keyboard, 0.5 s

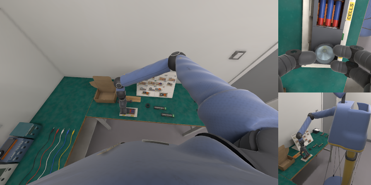R -150 889 399, 0 99 -12, -2 -12 -99, 26, tips 0 -26 158, 15 24 160, -15 22 160. Base. Head -5 55. Camera 934, 0 82 57, 100 0 0

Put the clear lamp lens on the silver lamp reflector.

> f2 s2 i7 x1 thumb 0 -2 1 index 0 2 1 middle 0 2 1
